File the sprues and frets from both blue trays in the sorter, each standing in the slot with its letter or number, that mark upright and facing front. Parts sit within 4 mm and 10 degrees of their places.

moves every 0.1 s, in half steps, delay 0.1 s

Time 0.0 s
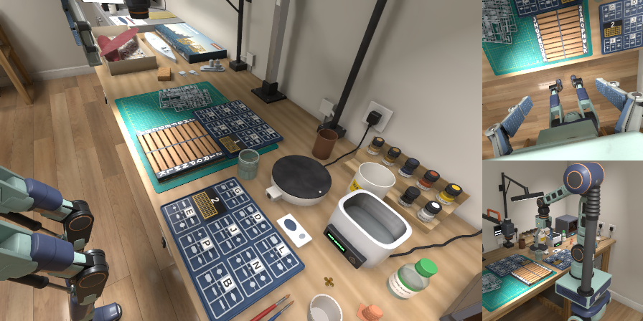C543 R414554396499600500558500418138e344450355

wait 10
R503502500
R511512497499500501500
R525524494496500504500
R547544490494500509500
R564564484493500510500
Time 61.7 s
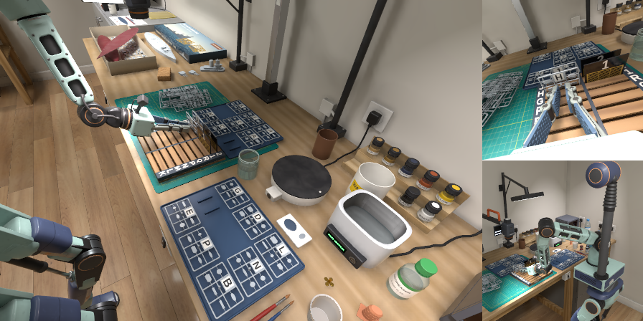C543 R454626427576545546552500415014e375511401

R514492469483506520500
R520494462480506525500
R524492454478506528500
R525492453477506530500
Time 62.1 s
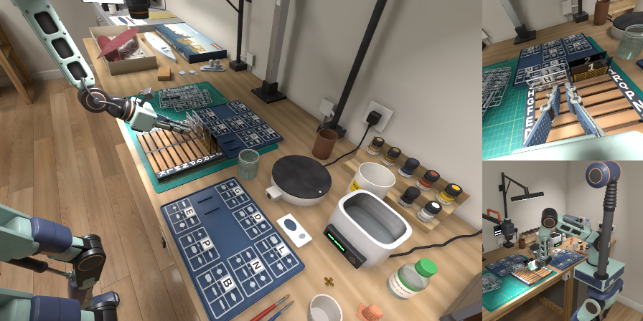C543 R457624420570562536549497413014e380499395

R526492451477508530500
R526492449478506531500
R528492447478504531500
R530492444478504531500
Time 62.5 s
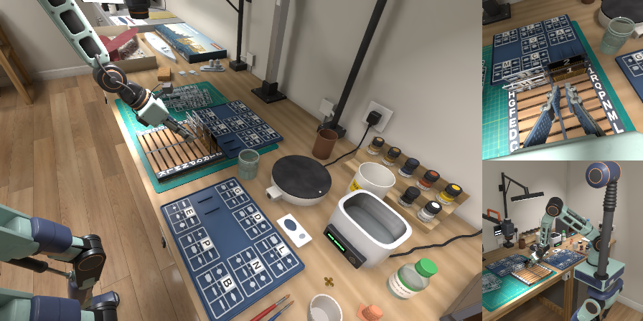C543 R463622409554581522546493412014e390485385

R530494447480504533500
R533494447480504533500
R536494447480504533500
R540494448481502534500
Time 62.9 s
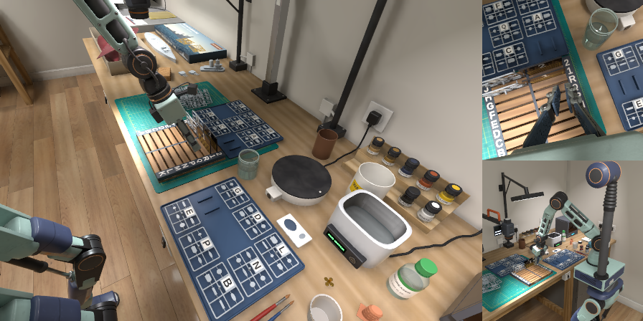C543 R471620396531595505546490412014e405480373

R543496450483500535500
R548496451484500534500
R551498451484500534500
R555498450485500535500
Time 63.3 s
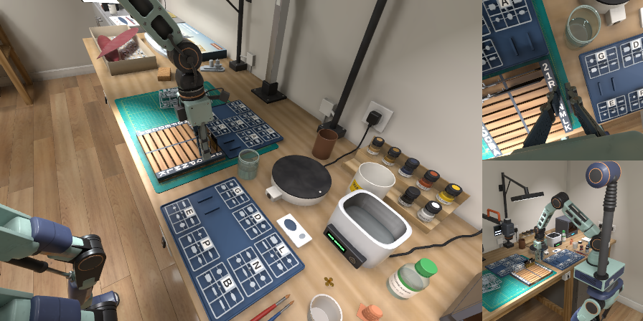C543 R481619385505600492548491413014e421486367

R560496449485500535500
R564496447485500535500
R564498447489498533500
R564498447491498532500
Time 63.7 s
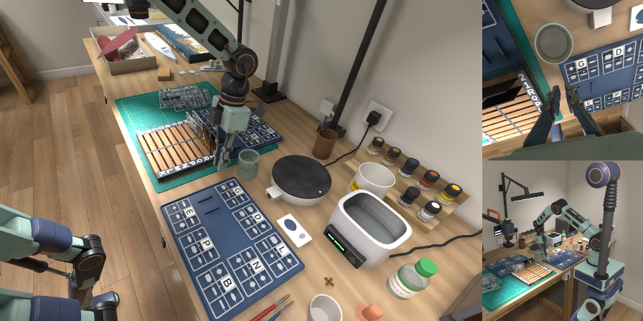C543 R495618374479596483551496414014e440503362

R556498454489498528500
R542502467490498523500
R526508480494498516500
R512520489498500509500
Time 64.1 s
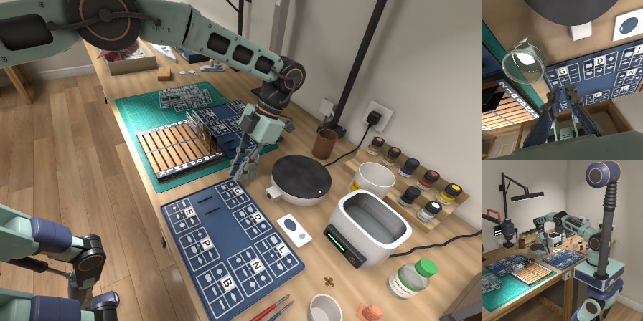C543 R505618366463590477552499415014e450524356

R503518500
hold
hold
R500500500
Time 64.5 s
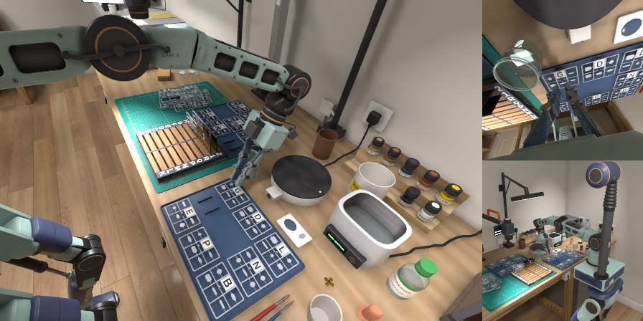C543 R505621365461589477552500415014e453534353

hold
hold
R494506498
R488516492
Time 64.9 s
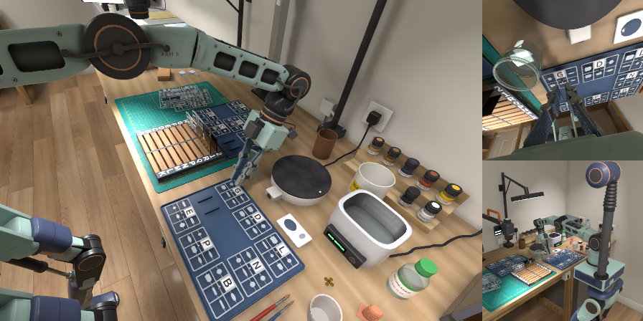C543 R505621365461589477552500415014e453534353

R485524490499498502500
R485532487
R488532489
R494526495
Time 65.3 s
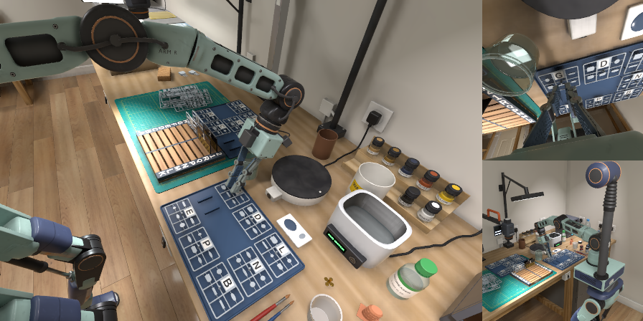C543 R502627363460589476553500415014e452531354

R497516500
hold
hold
R500500500500500500486
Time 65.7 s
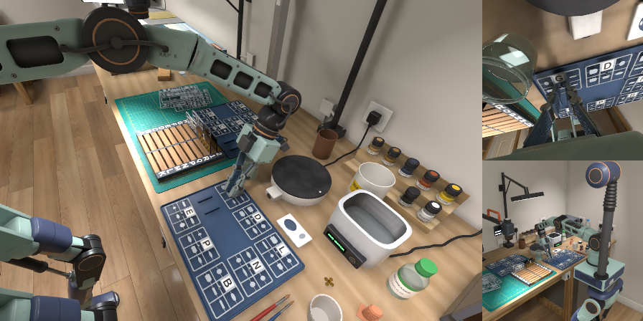C543 R501629363461589476553500415014e452532354

hold
hold
hold
hold
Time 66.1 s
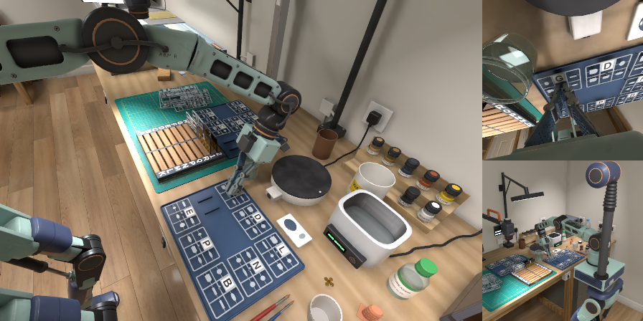C543 R501629363461589476553500415003e452532354

hold
hold
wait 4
R502500501
hold
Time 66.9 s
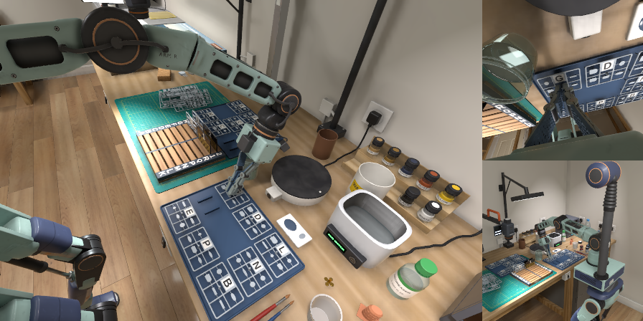C543 R501629363461589476553500415003e452532354

hold
R500498500
R500484500
R499468502501500498500
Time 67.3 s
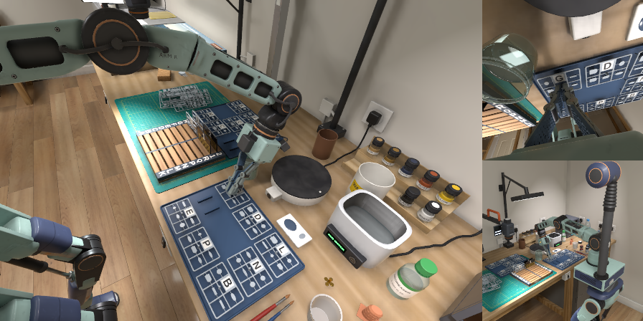C543 R501629363461589476553500415003e452532354

R493456508504500495500
R488452516506500490500
R475460531510502482500
R463470545514502475500e439380527
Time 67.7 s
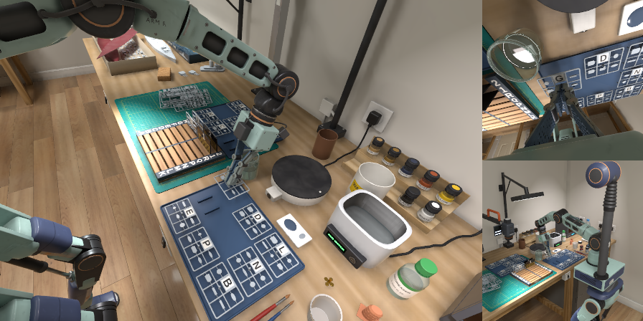C543 R499619366468593481552500415003e447513357

R455474554516500469500
R453474557518502468500
R452474559519502466500
R451476556519502466500
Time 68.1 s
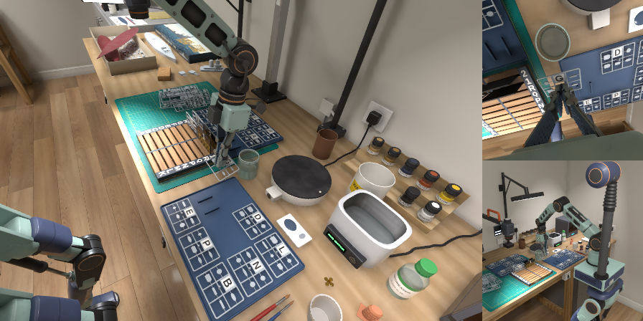C543 R490614377489599492551499414003e434494360

R453478554518500468500
R455482554519500469500
R455486554520502467500
R457490553519500466500
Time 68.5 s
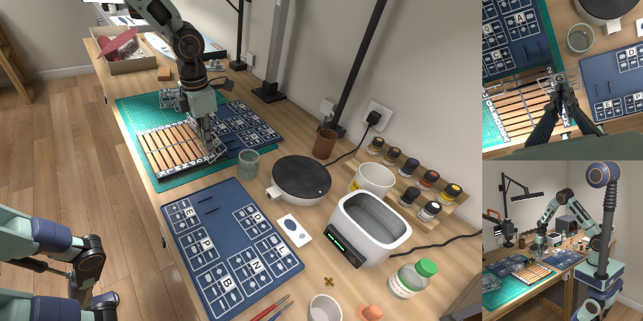C543 R479609391517598508550498413003e414474360

R457496553518500468500
R457502555519500469500
R457506555520500467500
R457510555520498467500
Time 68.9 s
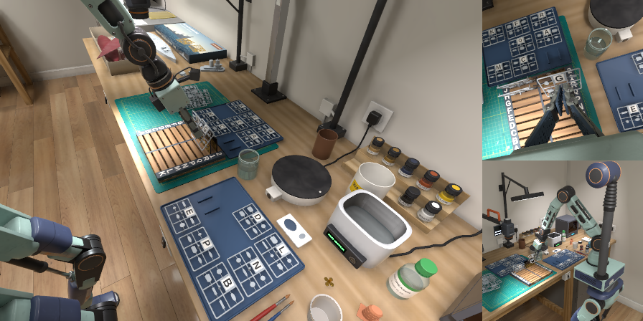C543 R469609403541589521549498413003e402471365

R457512555520498467500
R456514557522498466500e470534556
R457516555522498466500e470546564
R461516554520498467500
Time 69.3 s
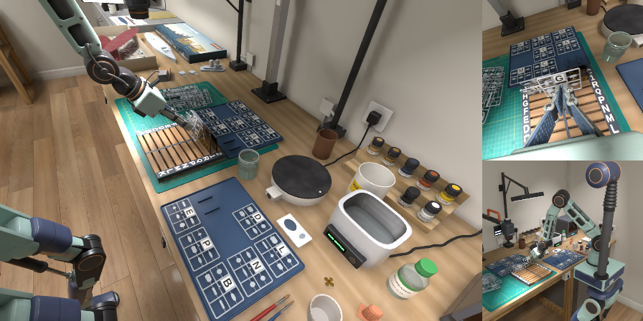C543 R461612413559574533550499413003e397475373

R461514554520496467500
R465514546519496469500
R473516534518498473500
R486520522513498482500
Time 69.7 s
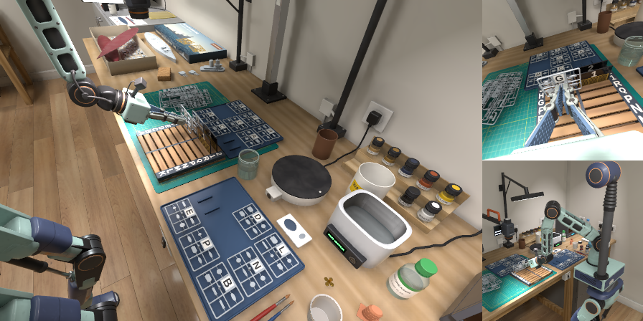C543 R452616424574551544551499414003e387493391

R495528514506498490500
R502530507502500494500
R502520504501500498500
hold
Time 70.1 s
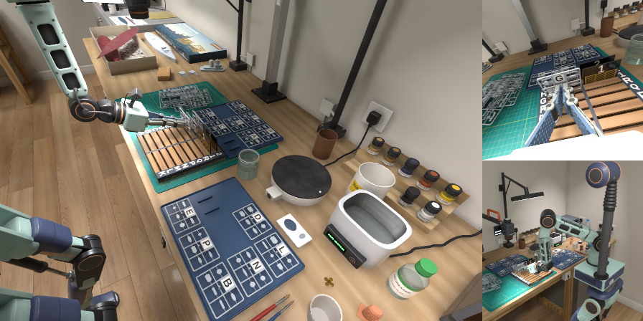C543 R452622426576545546552499415003e386503396

hold
hold
R499500502491500498500
R499502502486500495500
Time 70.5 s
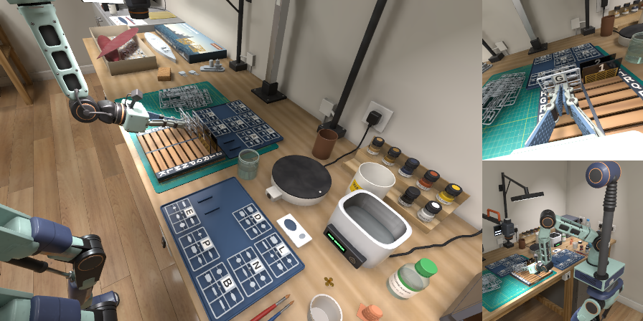C543 R452622426576546545552497415003e386502396

R499506502490500496500
R497512500497500497500
R497510503
R497508503
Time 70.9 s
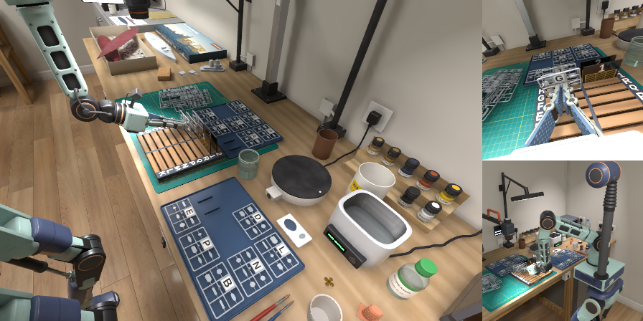C543 R451623426578546543552492415003e384504397

R499510502503500503500
R501514498508500507500
R503516497508500507500
R504514495507500504500
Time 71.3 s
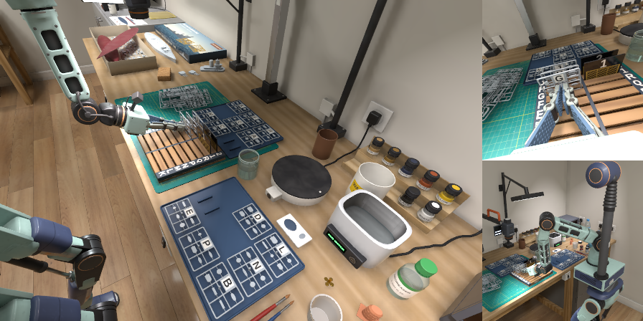C543 R451626427576547545552497415003e385505398

R503508497
hold
R500502500
hold
hold
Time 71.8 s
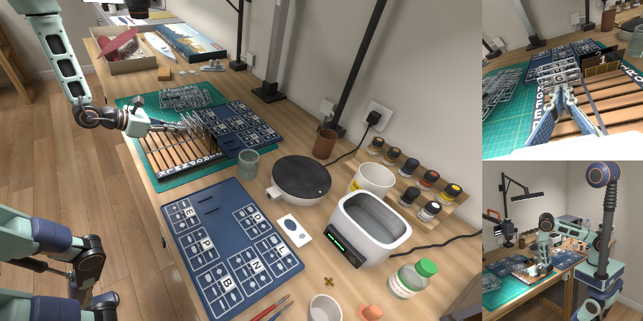C543 R452627426576546546552499415003e387507398

R500502500499500502510
R500502500499500502508
hold
hold
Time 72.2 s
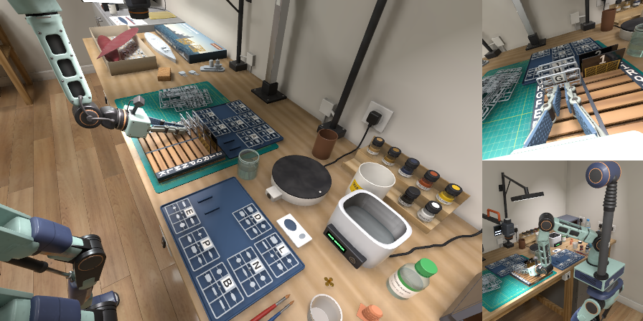C543 R452627426576547546552499415014e387507398

R498498499
R492490493
R485482487499500502500
R492476479496500507500
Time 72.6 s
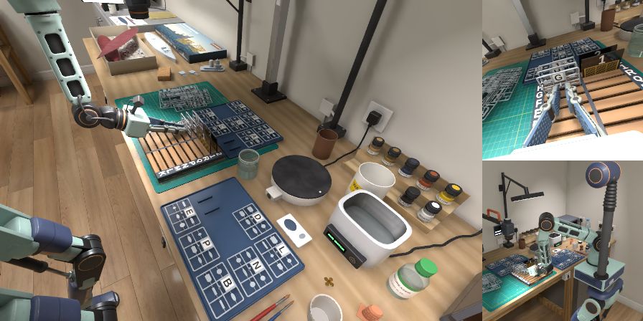C543 R451626425576547546552499415014e387506398

R507474471491500513500
R523468459486500522500
R529464451482502530500
R535464448480502533500
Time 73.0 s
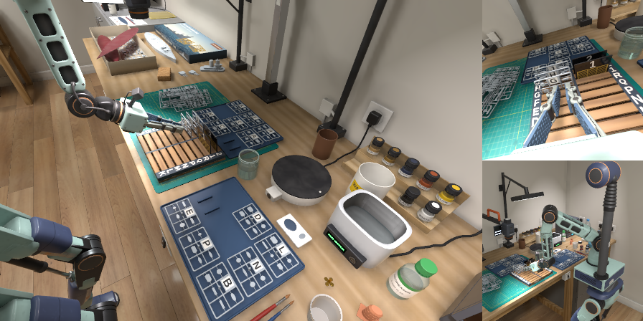C543 R453619418569560541552499415014e393487386

R536466449480500533500
R542470449480500533500
R548478451481500534500
R555486452481500534500
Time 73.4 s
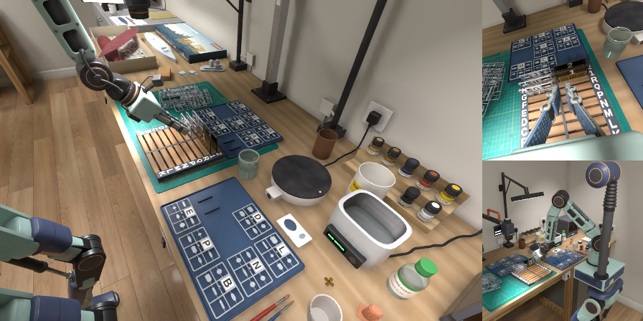C543 R461612407551580531552499415014e401472367

R558490452480500533500
R559494456480502533500
R561498458480502533500
R561500460480500533500
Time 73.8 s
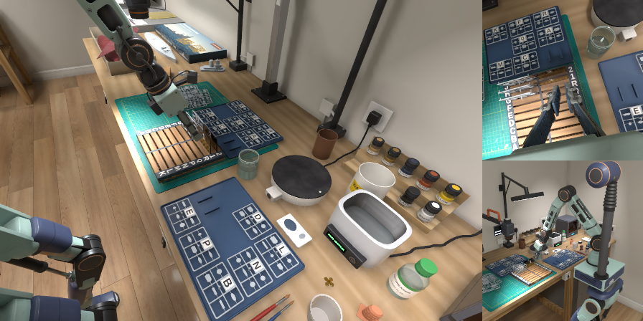C543 R472610398533592519552499414014e410471359

R563498462480500533500
R563498467481500531500
R566498470481500531500
R568496474481500531500
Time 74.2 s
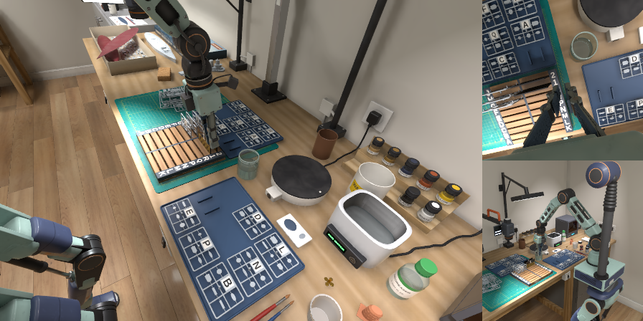C543 R486610390509599505552499415014e424479356

R569494478481502531500
R563496483483502528500
R553498488486500522500
R546498493489500519500
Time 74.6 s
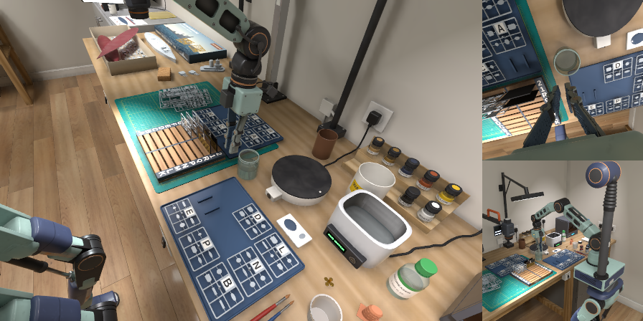C543 R502609384483598490551500414014e443506358

R536498495490500515500
R521500497494500510500
R507500498
hold
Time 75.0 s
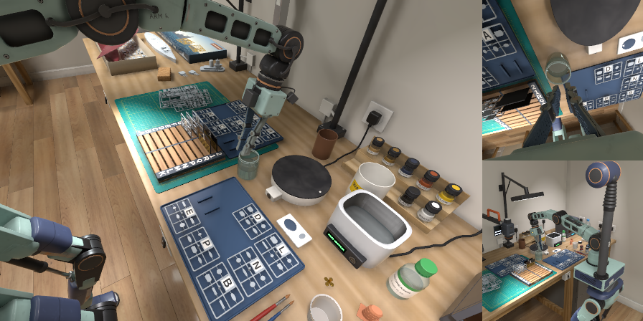C543 R509608383473595484551500414014e450525357

R500498503
hold
hold
hold
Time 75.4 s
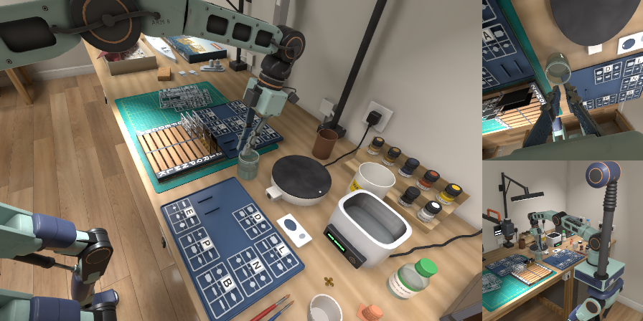C543 R509608383473595484551500414014e449524357

B501500500
B506502500
B516507500
B529513500
B541517499
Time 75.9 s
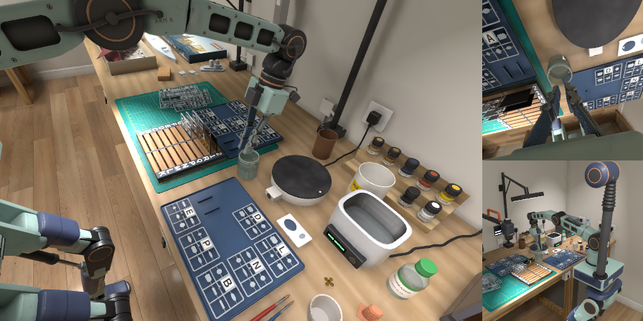C543 R511608385474595484551500414014e451524360

B550521499
R500502500 B554523499
B556523500
B554522500
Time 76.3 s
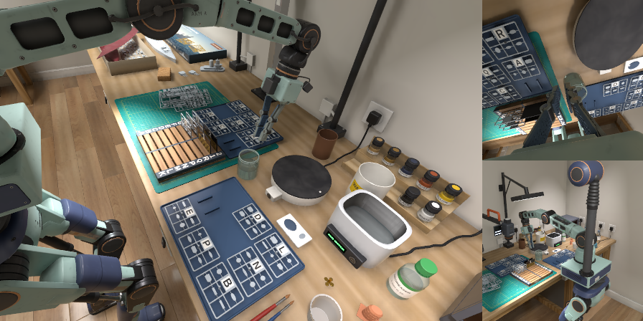C543 R526608406473595484551500414014e468524383

B547520499
B539517499
B528512500
B515506500
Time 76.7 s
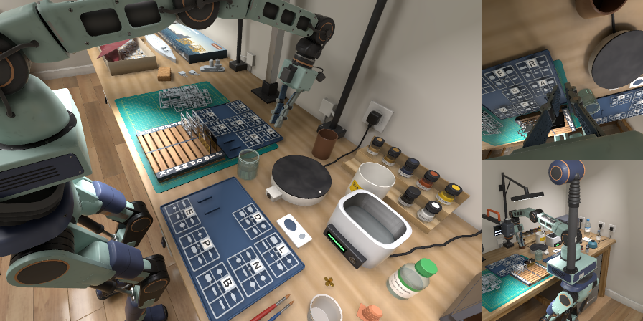C543 R538608423473595484551500414014e480524399

hold
hold
hold
hold
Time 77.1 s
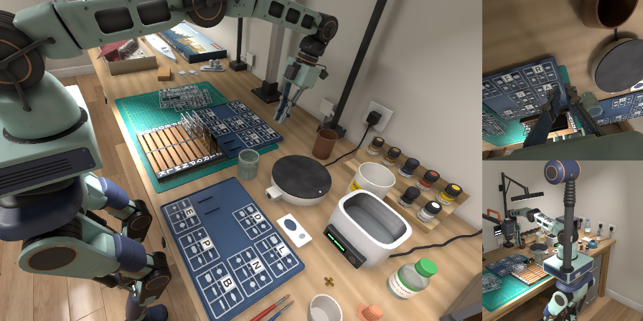C543 R540608425473595484551500414014e480524399

hold
hold
R496508507
R491520516
R482538530
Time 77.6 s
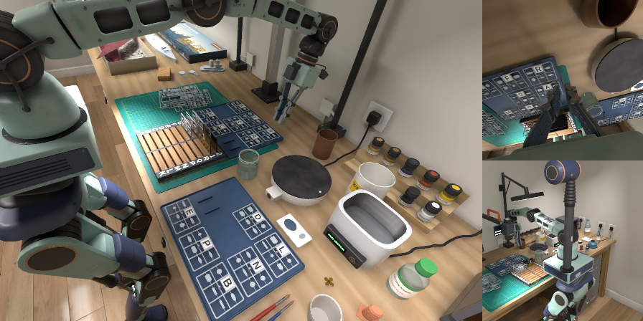C543 R539609426473595484551500414014e480525400

R476552540
R472558547502498501500
R474558546
R482546532
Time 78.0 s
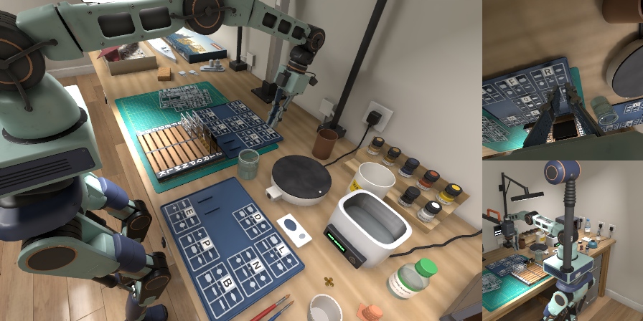C543 R534619433473595484551500414014e479530404

R489534519
R495526509
R499520504
R502512501
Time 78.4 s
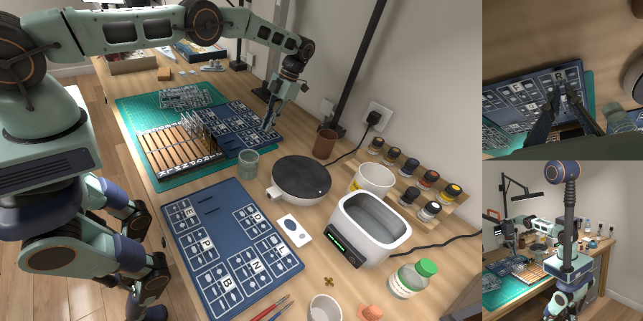C543 R532628438473595484552501414014e478537406

hold
R500500500
R498500499500500500486
R500500500
